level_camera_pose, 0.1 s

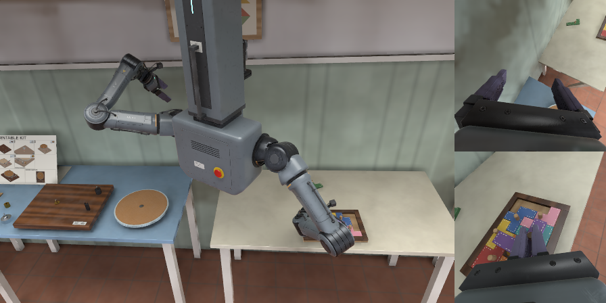R 440 1245 1245, 68 62 38, 49 0 -87, 12. L -355 733 1683, 51 77 39, 26 29 -92, 94. Base. Camera 1333, -3 55 83, 100 6 0
R610811561568562538549500413012 L411683671551577539526529408094 B500500500

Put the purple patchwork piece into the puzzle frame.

R599811560568562539550500413000
